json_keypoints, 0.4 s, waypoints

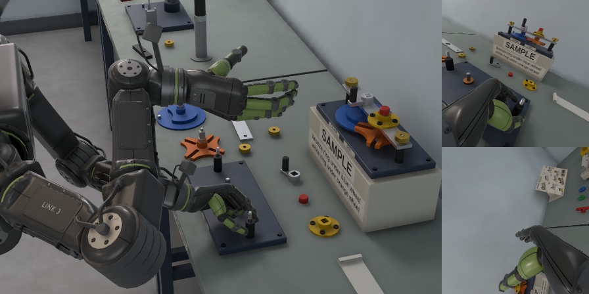R 489 -225 482, 90 44 4, 43 -88 -21, 96, tips 15 -12 123, 21 106 124, 4 106 125, -13 107 122, -28 104 102. L 507 -82 49, 58 -57 -58, -70 -71 -1, 18, tips 15 -24 124, 15 -70 126, 6 -43 69, -10 -40 62, -22 -39 56. Base. Camera 143 -1241 1027, 22 81 -54, 96 -26 -1
{"right": {"points": [380.9, -277.7, 477.9, 463.6, -174.5, 494.7, 514.0, -276.0, 469.9], "thumb": [14.9, -12.0, 123.1], "index": [21.1, 105.6, 124.2], "middle": [3.9, 106.3, 125.3], "ring": [-12.5, 106.7, 121.6], "little": [-28.2, 104.4, 102.2]}, "left": {"points": [436.8, -13.7, 118.2, 493.5, -95.4, 48.4, 520.1, -68.7, 48.9], "thumb": [15.2, -23.8, 124.2], "index": [14.8, -70.1, 125.9], "middle": [6.4, -42.9, 68.8], "ring": [-10.3, -40.4, 62.3], "little": [-21.7, -39.1, 56.1]}, "base": [0.0, 0.0, 0.000]}

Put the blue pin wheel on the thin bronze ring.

{"right": {"points": [381.2, -278.0, 477.7, 463.8, -174.8, 494.4, 514.3, -276.3, 469.8]}, "left": {"points": [434.2, 4.2, 160.8, 493.4, -75.4, 90.7, 518.7, -48.4, 91.1], "thumb": [15.0, -24.2, 124.2], "index": [14.7, -69.8, 125.8], "middle": [6.5, -43.5, 74.1], "ring": [-10.3, -40.0, 65.6], "little": [-21.4, -38.9, 59.7]}, "base": [0.0, -0.1, 0.000]}
